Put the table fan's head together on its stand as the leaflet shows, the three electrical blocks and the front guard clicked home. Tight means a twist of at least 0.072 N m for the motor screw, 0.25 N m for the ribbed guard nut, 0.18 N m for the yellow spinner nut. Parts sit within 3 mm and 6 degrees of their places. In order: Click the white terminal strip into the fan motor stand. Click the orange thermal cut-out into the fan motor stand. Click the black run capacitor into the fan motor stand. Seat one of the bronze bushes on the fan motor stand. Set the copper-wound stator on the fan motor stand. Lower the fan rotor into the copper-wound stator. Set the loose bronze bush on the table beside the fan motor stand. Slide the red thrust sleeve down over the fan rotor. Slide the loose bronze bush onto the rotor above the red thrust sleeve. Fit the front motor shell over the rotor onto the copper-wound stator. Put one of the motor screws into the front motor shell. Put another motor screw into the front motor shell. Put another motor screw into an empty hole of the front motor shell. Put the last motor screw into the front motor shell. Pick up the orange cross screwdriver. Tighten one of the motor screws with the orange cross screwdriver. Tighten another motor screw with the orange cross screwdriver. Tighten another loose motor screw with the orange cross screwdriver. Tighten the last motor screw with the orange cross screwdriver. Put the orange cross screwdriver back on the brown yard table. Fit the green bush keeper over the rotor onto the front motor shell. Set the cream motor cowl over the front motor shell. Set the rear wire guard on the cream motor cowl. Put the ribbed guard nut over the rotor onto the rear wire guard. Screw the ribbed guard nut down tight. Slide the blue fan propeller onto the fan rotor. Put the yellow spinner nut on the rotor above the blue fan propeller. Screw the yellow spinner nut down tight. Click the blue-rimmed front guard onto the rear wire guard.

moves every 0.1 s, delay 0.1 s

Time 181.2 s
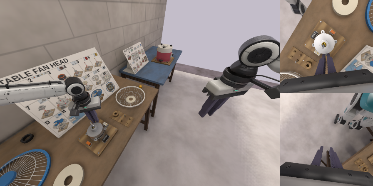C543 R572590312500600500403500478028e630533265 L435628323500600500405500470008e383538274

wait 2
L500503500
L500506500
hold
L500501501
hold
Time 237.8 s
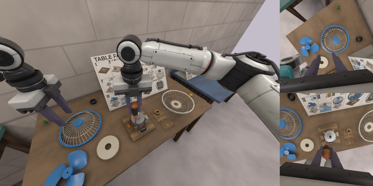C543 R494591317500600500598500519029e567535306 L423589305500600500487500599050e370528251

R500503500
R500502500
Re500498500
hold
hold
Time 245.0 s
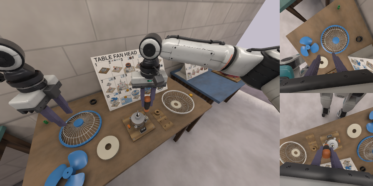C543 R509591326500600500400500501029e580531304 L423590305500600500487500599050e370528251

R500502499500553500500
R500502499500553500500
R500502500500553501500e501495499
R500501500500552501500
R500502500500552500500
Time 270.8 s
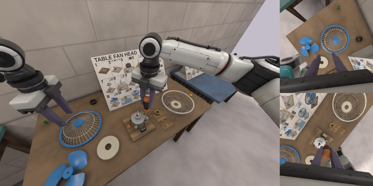C543 R508591326500600500594500467029e579538305 L423590305500600500487500599050e370528251

R500501500500470500500
R499503500500489500500
R500504500
R500504500
R500502500
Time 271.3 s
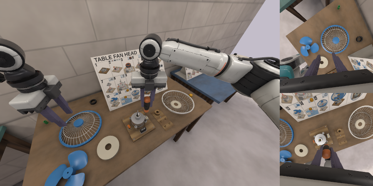C543 R508592326500600500600500504029e579538305 L423590305500600500486500599050e370528251

hold
hold
R500502500500521500500
R500502500500542500500e500499500
R500502500500550500500
R500502500500551500500
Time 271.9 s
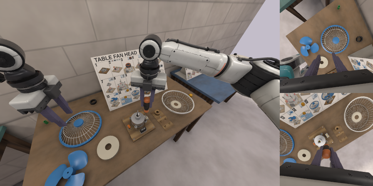C543 R508592326500600500594500465029e579538305 L423590305500600500486500599050e370528251

R500502500500551500500e500500500
R500502500500551500500
R501502500500551500500
R501502500500552500500e503499499
R501502500500552500500
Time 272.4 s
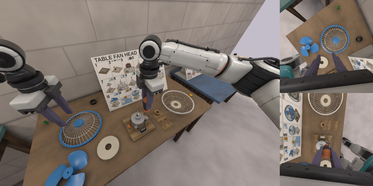C543 R508592326500600500528500404029e580537305 L423590305500600500487500599050e370528251

R501502500500549500500
R500502500499531500500
R500502500499513500500
hold
hold
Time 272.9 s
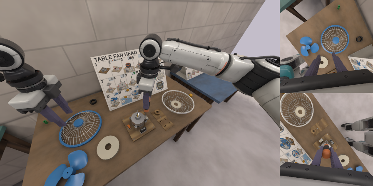C543 R508592326500600500475500403029e579537305 L423590305500600500486500599050e370528251

R500490500
R500480500500499500500
R500473501500486500500e496484500
R499477500500471500500e496486500
R497488504500464500500e495489500
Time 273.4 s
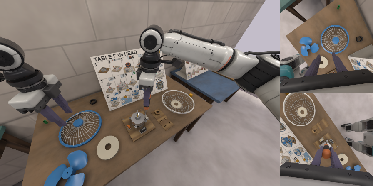C543 R508585326500600500483500401029e579533305 L423589305500600500487500599050e370528251

R496491508500462500500e493485500
R494493510500462500500e492488500
R493494510500462500500
R493497511500461500500
R492499512501461500500
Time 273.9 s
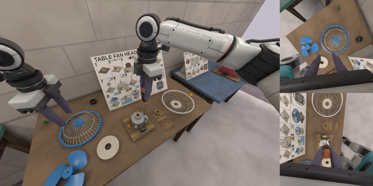C543 R505580331500600499557499418029e573528305 L423589305500600500486500599050e370528251

R493501512501462500500
R493501512501462500500
R493503511500462500500e490500501
R493505511500461500500e490500501
R494507510500461501500e493504501
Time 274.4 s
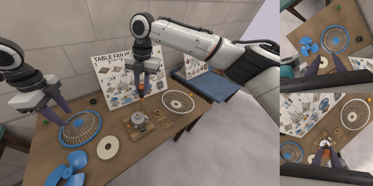C543 R502581336500600500595500469029e568529306 L423589305500600500487500599050e370528251

R495510507500462501500e495506501
R497511505501465500500
R498511503501469500500
R499508501500481500500
R500503500500493500500
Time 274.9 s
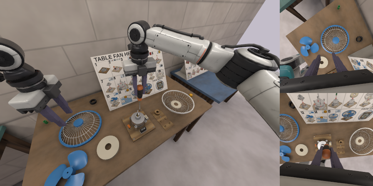C543 R499586340500600500594500535029e565532306 L423590305500600500487500599050e370528251

hold
hold
hold
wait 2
R501504500
R501508500
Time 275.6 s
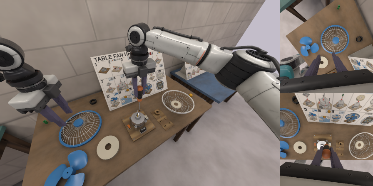C543 R500587340500600500591500541029e566533306 L423590305500600500486500599050e370528251

R501509500
R500507500
R500505500
R500504500
hold
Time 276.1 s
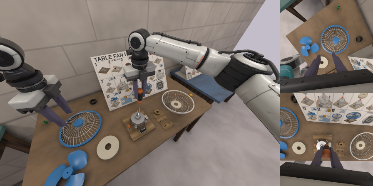C543 R500591340500600500591500541029e566535307 L423590305500600500486500599050e370528251

hold
R500501500500523500500
R500501500500545500500e500498500
R500501500500553500500
R500501501500554500500
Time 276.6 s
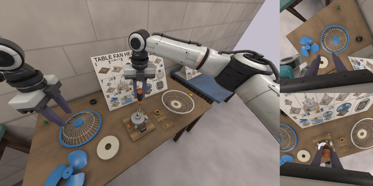C543 R500591340500600500599500489029e566535307 L423590305500600500487500599050e370528251

R500501501499554500500
R501501501500555500500e500498500
R501501500500555500500
R501501500500554500500
R500501500500554499500e498500500
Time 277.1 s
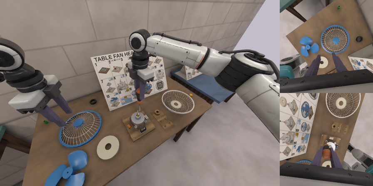C543 R500591340499600500542501409029e566535307 L423590305500600500487500599050e370528251

R500501500499554499500
R501501500499554500500e500498500
R501501500500554500500
R501501500500554500500
R501501500499554499500e498499500
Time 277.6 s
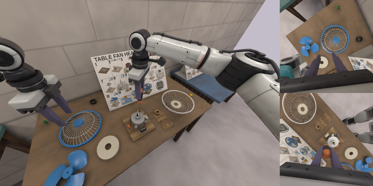C543 R500591341499600500454500411029e567534307 L423589305500600500486500599050e370528251

R501501500499554499500
R501501499500555499500
R501501499500555499500e499499500
R501501499499554500500
R501501500499554500500
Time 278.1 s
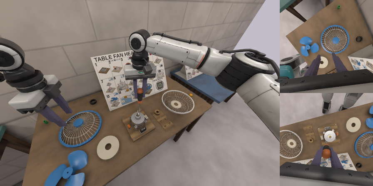C543 R500591340500600501400500493029e567534307 L423590305500600500487500599050e370528251

R500501499499554499500e500497499
R500501499499554499500
R500501499499554499500
R500501499499554500500
R500501499500554500500e500499500
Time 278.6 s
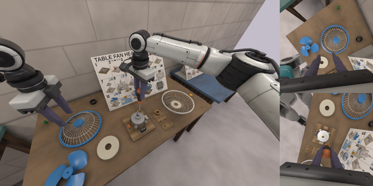C543 R500591340500600500442500581029e567534306 L423590305500600500487500599050e370528251

R500501499500554500500
R500501499499551500500
R500498500499532500500
R500495500499507499500
R500495499500479499500e497495500
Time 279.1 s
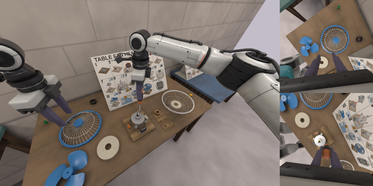C543 R500591340500600500515500599029e566533306 L423590305500600500486500599050e370528251

R499497499500458500500e501496499
R500499501500450500500
R501499501500448500500
R500500500500447500500
R500500501500448500500e499498500
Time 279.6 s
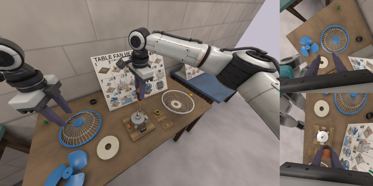C543 R500590340500600500440500580029e566533306 L423590305500600500486500599050e370528251

R500500500500448500500
R500499500500447500500
R500499500500447500500
R500500501500448500500
R500500501500448500500e500499500
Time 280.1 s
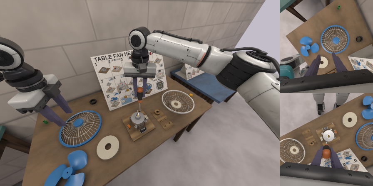C543 R500589340500600500400500494029e566533306 L423589305500600500486500599050e370528251

R500500500500448500500
R500500500500447500500
R500501500500447500500
R500500500500448500500e499497500
R499499500500448500500
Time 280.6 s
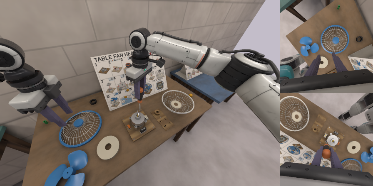C543 R500590340500600500459500409029e566534306 L423590305500600500487500599050e370528251

R499499500501447500500
R500500500501447500500
R500500500500448500500
R500500500500448500500e500498500
R499500500500447500500
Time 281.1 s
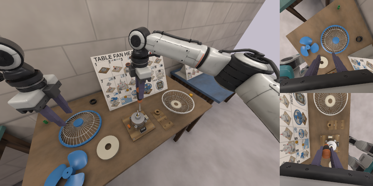C543 R500590340500600500545500411029e566534306 L423589305500600500486500599050e370528251

R500499500500447500500
R500500499500448500500
R500500500500451500500
R500501500500469500500
R500503500
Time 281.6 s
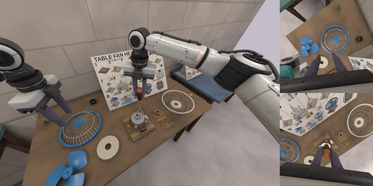C543 R500590340500600500598500483029e566535307 L423589305500600500487500599050e370528251

R500504500
R500503500
R500502500500500500500
Re500498500
hold
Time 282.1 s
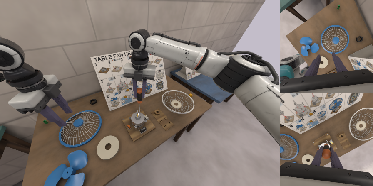C543 R500591340500600500599500486029e566535307 L423590305500600500487500599050e370528251

hold
R500501500500522500500
R500501500500544500500e500498500
R501501500500552500500
R501501500500553500500
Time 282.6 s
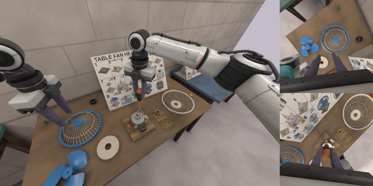C543 R500591340500600500585500448029e566535307 L423590305500600500487500599050e370528251

R501501501500553500500
R501501501500553499500e498499500
R501501500500553499500
R501501500500552499500
R501501500499552500500e500498500
